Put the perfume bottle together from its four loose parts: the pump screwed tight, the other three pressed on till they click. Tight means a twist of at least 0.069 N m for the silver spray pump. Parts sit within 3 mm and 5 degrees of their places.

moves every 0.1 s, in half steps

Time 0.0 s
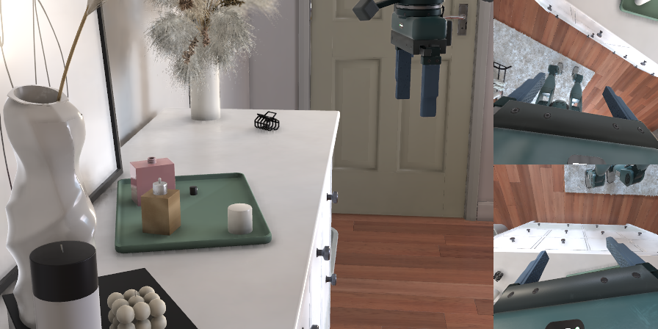C516 R575562622501600500510499400110e635522665 L556563538499600500490500600110e585519469

hold
B504501500
B513503502
B526506503
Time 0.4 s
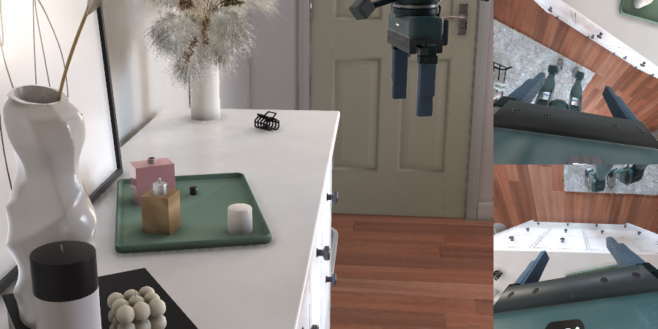C516 R572562621500600499510499401110e633522664 L554563537499600500490500599110e583519468

B538509505
B548512506
B555513507
B559514507
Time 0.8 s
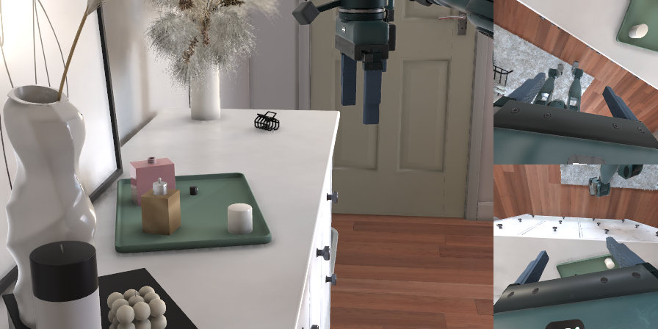C516 R549562612500600499512499401110e611522657 L532563527499600500488500599110e564519460

B559514507
B557514507
B552513506
B544511505
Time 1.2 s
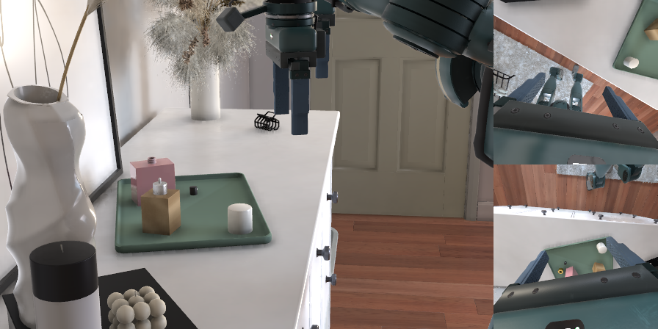C516 R523562601501600500514500401110e584522647 L508564516500600500486500599110e542519449

B533508504
B522505503
hold
hold
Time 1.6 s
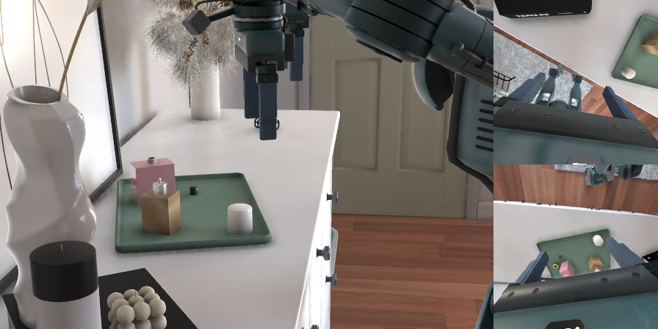C516 R515562597501600500515500401110e573522643 L500564512500600500485500599110e532519444

hold
hold
hold
hold
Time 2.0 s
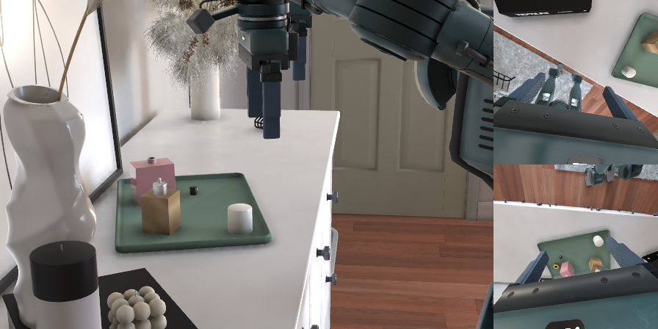C516 R516562597501600500515499401110e573522643 L501563512499600500485500599110e533519445

hold
hold
hold
R487506495500500500460
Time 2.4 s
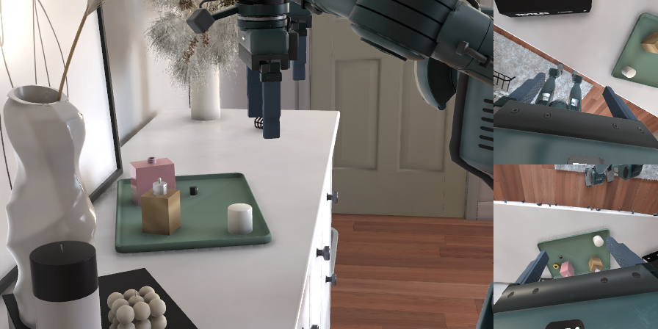C516 R515562597501600499515499401109e573522643 L501563512499600500485500599110e533519445

R471512488501502502460
R448522481501504502460
R430530473500506500460
R417536468500506500460
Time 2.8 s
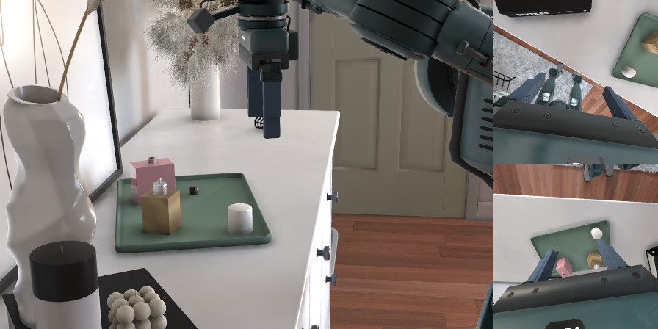C516 R503567592501600500511500401073e566514637 L501563512499600500485500599110e532519445

R412538466501506502468
R409540465501508502500
R409540465501508502500
R408540463499506503500e416510451
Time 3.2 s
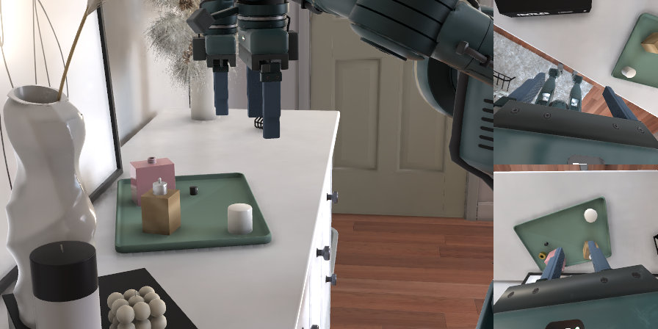C516 R483576584500600501506501400046e548508624 L501563512499600500485500599110e533519445

R408540463498506501500e415532458
R412542466498508501500e420538456
R417548468499508503500
R436558477501506502500
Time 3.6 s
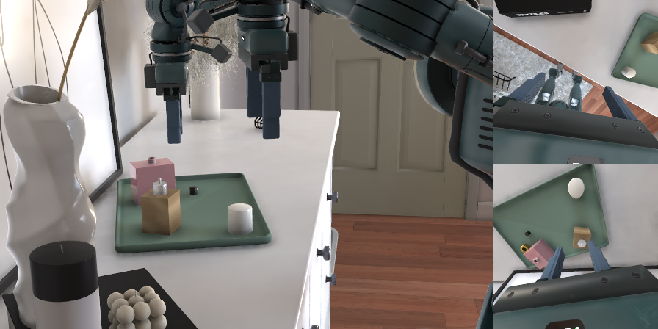C516 R464586577501600500500500400046e530515614 L501563512499600500485500599110e532519445

R459564485501506502500
R480554493
R493538499
R498518501498502501500
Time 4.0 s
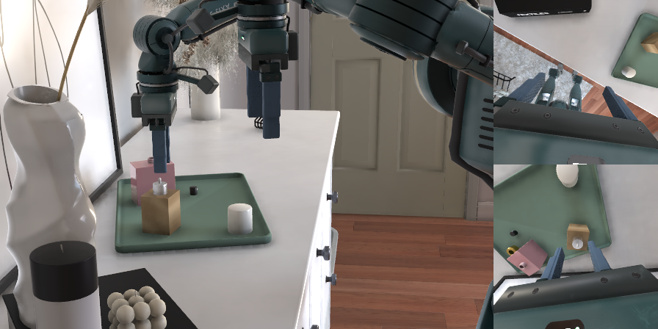C516 R460597576500600500498500400046e524520609 L501563512499600500485500599110e532519445

R500506500
hold
hold
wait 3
R497508499
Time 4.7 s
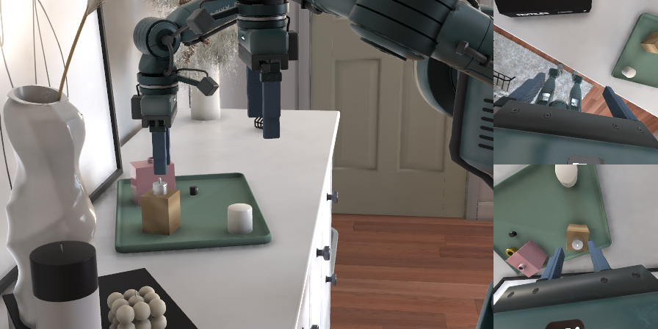C516 R460597576500600499497499400046e524520609 L501563512499600500485500599110e532519445

R495518498503500501500
R494530496
R494538496500500500485
R497532499
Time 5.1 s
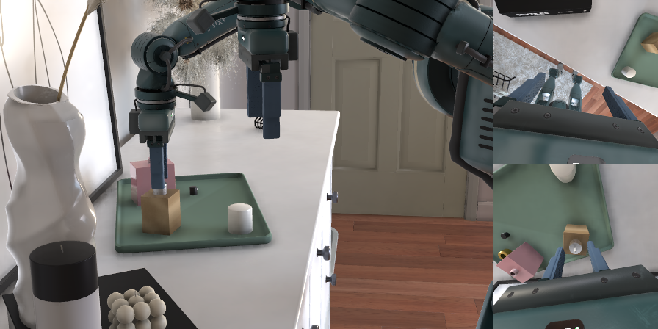C516 R459604575500600500497500400038e521523608 L501563512499600500485500599110e532519445

R500522500
R500512500
hold
hold
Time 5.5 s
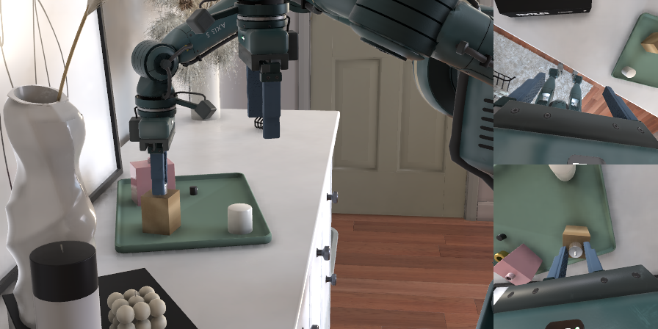C516 R459606575500600500497500400031e521524608 L501563512499600500485500599110e532519445

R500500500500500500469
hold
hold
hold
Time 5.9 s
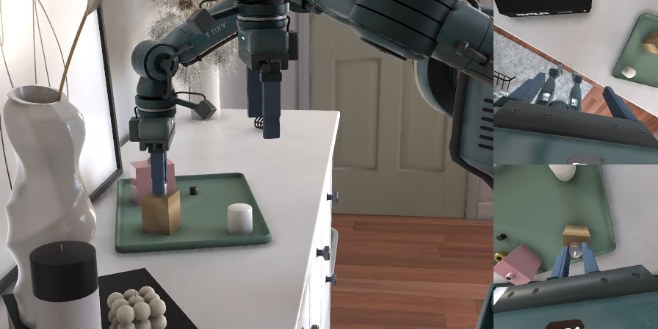C516 R459606575500600500497500400023e521524608 L501563512499600500485500599110e532519445

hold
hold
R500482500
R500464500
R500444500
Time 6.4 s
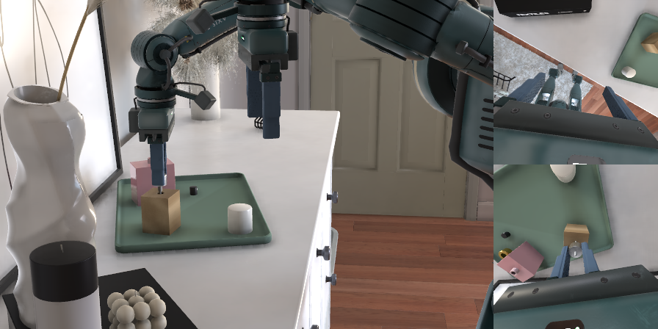C516 R459601575500600500497500400023e522522608 L501563512499600500485500599110e532519445

R500430500500504500500
R499426507500520500500e515478504
R496432517500540500500e514490512
R492456543500554500500e512498517
